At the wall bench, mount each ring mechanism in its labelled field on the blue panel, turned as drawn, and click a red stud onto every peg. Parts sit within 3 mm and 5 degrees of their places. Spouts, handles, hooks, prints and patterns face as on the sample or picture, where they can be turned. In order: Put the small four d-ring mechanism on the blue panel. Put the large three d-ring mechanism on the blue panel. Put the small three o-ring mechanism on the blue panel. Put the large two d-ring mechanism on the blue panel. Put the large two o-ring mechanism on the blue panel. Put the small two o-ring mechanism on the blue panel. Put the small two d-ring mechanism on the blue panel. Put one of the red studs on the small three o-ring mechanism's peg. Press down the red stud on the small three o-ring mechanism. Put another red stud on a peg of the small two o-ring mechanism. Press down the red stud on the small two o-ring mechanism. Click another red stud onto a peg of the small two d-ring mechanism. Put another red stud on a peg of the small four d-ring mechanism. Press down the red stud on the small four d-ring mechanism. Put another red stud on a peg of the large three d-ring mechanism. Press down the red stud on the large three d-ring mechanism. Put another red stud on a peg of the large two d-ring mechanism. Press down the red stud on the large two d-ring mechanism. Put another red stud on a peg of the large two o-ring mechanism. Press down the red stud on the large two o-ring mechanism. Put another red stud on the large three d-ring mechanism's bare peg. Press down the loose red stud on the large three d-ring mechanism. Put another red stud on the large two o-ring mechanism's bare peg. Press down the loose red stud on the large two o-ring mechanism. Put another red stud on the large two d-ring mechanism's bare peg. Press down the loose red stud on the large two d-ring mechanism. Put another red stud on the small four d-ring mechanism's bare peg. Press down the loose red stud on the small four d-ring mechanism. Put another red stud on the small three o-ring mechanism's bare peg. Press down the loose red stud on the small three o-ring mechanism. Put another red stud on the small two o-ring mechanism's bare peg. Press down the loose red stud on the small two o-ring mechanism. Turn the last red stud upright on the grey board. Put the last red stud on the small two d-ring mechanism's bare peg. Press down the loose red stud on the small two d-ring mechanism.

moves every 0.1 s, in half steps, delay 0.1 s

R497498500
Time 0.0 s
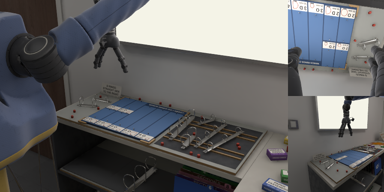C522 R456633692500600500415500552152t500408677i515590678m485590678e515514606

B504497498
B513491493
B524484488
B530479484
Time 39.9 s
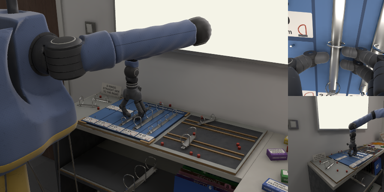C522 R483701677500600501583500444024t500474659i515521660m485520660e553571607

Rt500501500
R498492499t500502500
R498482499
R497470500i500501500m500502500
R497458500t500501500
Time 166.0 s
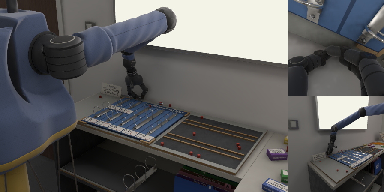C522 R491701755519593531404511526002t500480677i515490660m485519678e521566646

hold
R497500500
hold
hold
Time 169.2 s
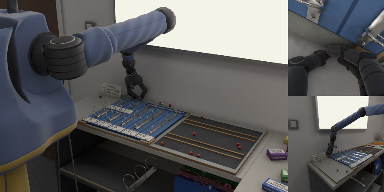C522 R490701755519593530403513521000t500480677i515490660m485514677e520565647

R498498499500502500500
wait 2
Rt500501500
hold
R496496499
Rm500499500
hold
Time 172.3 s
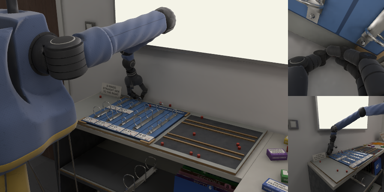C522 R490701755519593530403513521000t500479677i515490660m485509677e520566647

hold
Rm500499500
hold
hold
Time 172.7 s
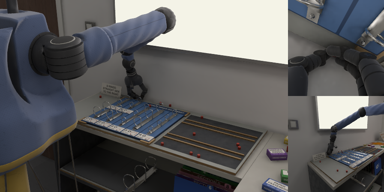C522 R490701755519593530403513521000t500479677i515490660m485509677e520566647

hold
hold
Rm500499499
hold
hold
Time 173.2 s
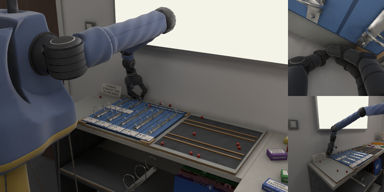C522 R490701755519593530403513521000t500479677i515490660m485508677e520566647

Rm500499500
hold
hold
hold
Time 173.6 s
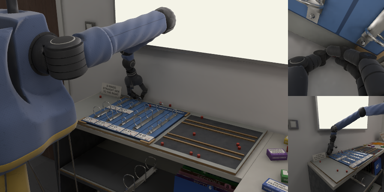C522 R490701755519593530403513521000t500479677i515490660m485508677e520566647

hold
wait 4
Rm500499500
Rm500499500
Rm500500499
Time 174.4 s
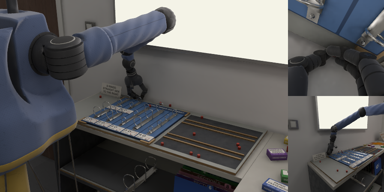C522 R490701755519593530403513521000t500479677i515490660m485508677e520566647

hold
Rm500501500
hold
Rm500499500
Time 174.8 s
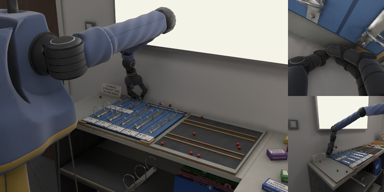C522 R490701755519593530403513521000t500479677i515490660m485509676e520566647

Rm500499500
R498490499
R498472499
R495464496m500499500
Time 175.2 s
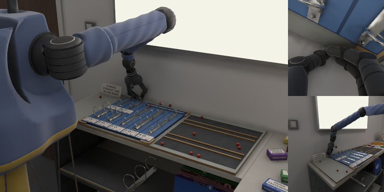C522 R491700755519593530403513521000t500479677i515490660m485509677e520565647

R487474487
R482494481
R487506484
R492510491
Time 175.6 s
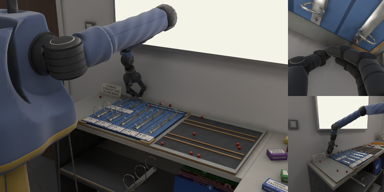C522 R488696752519593530403513521000t500479677i515490660m485509677e521562645

hold
Rm500499499
hold
hold
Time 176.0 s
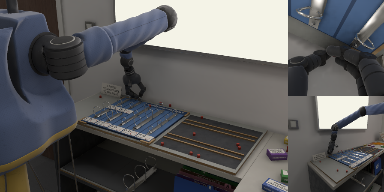C522 R488698751519593530403513521000t500479677i515490660m485508677e521563645

Rm500499500
hold
hold
hold
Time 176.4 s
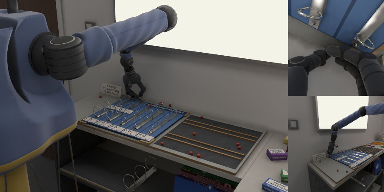C522 R488698751519593530403513521000t500479677i515490660m485508677e521563645

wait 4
Rm500499500
Rm500499500
Rm500499500
Rm500500499
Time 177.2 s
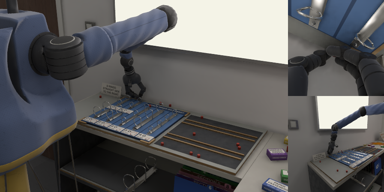C522 R488698751519593530403513521000t500479677i515490660m485508677e521563645

R496490499
R491470498m500501500
R477454494e496474499
R452446487m500499501e486464504
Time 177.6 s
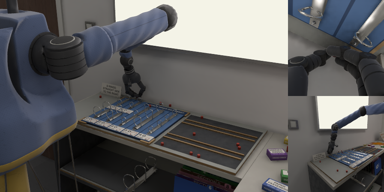C522 R487695751519593530403513521000t500479677i515490660m485509676e522562645

R427450479m500499500e477468512
R408464474e471480520
R398476474e462488528
R396488473e459496531
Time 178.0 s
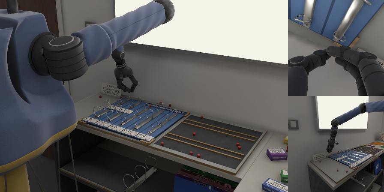C522 R473686747519593531403513521000t500479677i515490660m485509677e517554647

R395492471e455498533
R396492470
R397500471
R403516473
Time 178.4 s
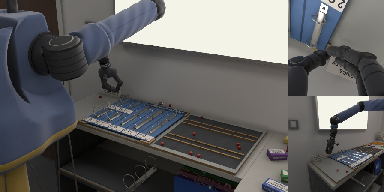C522 R451684741519593531403513521000t500479677i515490660m485509677e507552654

R418532478e455526533
R444546483e465534528
R466550491e475538521
R484542495
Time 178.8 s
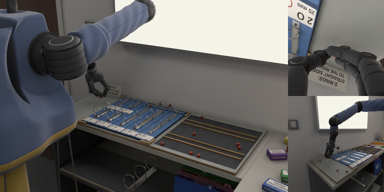C522 R434690736519593530403513521000t500479677i515490660m485509677e497557661

R494526498
R498508499
hold
hold
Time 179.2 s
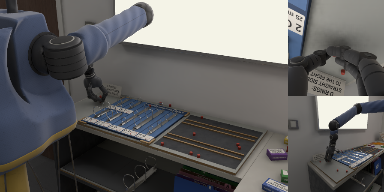C522 R432697736519593530403513521000t500479677i515490660m485509677e496562663

hold
R497500500
R497502500
R498504499
R498504499
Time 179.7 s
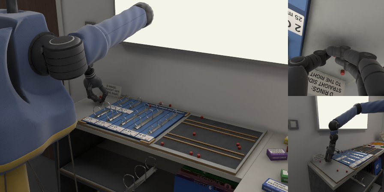C522 R431697736519593530403513521000t500479677i515490660m485509677e496562663

R498502499
R498500499
R498500499
hold
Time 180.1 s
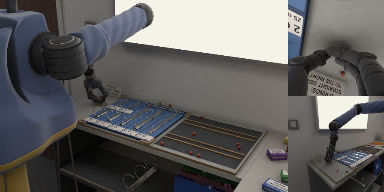C522 R432698735519593530403513521000t500479677i515490660m485509677e496563663

R497498500
hold
hold
hold
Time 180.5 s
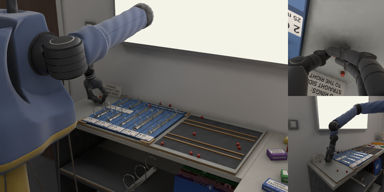C522 R432699736519593530403513521000t500479677i515490660m485509677e496563663

Rm500501500
hold
Rm500501500
Rm500501500
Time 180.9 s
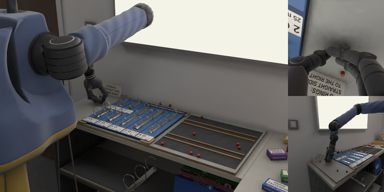C522 R432699736519593530403513521000t500479677i515490660m485509677e496563663

Rm500501500
Rm500501500
Rm500502500
hold
Rm500502501
Rm500503501
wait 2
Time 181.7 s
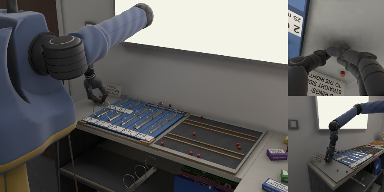C522 R432699736519593530403513521000t500479677i515490660m485514678e496563663

R498496499
R500494497
R500482497
R500472500
R500470503493504505500
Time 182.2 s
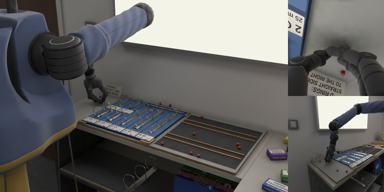C522 R432697735519593530403513521000t500479677i515490660m485514678e496562663

R499474504488508511500
R499478507485512516500
R502480510483514517500
R501480511482516519500
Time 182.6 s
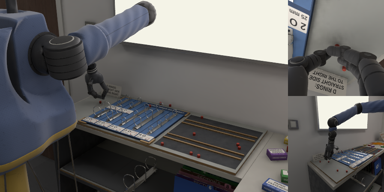C522 R432692736514596523404508526000t500479677i515490660m485514678e499561661

R502482510483514517500e512512494
R501488506490508510500e504506498
Re499506502
R496498499
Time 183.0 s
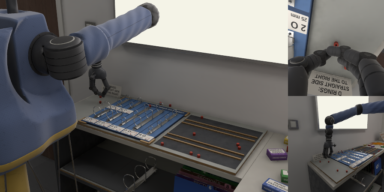C522 R433689738504599511406500534000t500479677i515490660m485514678e502562659

R497498500500500500500
Rt500501500i500500501m500501500
Rt500494502i500506504m500511504
Rt500471508i500531519m500531507
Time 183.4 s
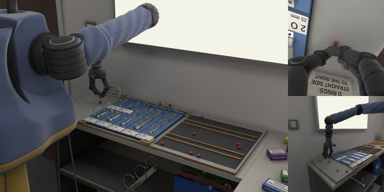C522 R433689738504599510406500534000t500479677i515490660m485514678e502562659

Rt500446504i500579522m500559503
Rt500445499i500588512m500557498
Rt500461494m500535496
Rt500479494m500520495
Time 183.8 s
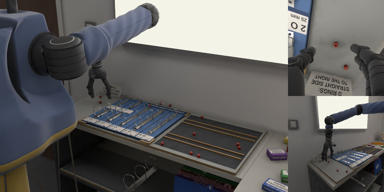C522 R433689738504599510406500534111t500430683i515559685m485568684e502562659

Rt500490496i500511496m500512496
Rt500495497
Rt500502498i500499498m500500498
R496498502500502500500t500511499i500489499m500490499
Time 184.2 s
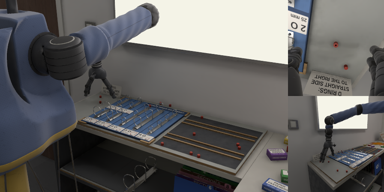C522 R433689738504599510406500534152t500409677i515589679m485589679e502562659

R496500505t500512500m500489500
R498500506501504498500t500511500i500490500m500489500
R498500506t500508500i500489500m500489500
R496500505500504500500t500506500i500489500m500489500
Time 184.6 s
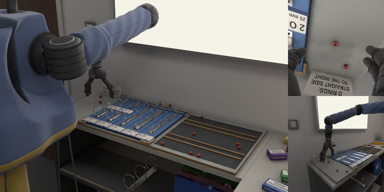C522 R433689739504599511407500536132t500422677i515577678m485577679e501563660

R497500507502504501500t500505500i500489500m500489500
R498500509503504500500t500506500i500489500m500489500
R498502509501504498500t500507500i500489500m500489500
R497502510501506498500t500508500i500489500m500489500
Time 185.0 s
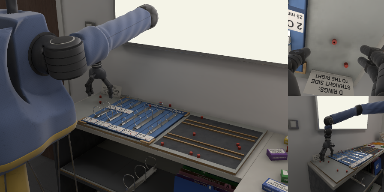C522 R433689741504599512408499539110t500430677i515563678m485563678e501564660

R496500512501506498500t500508500i500489500m500489500
R497500510501506498500t500509500i500489497m500489497
R497502510501506498500t500509500i500488492m500488492
R498502512503506500500t500509500i500488486m500488486
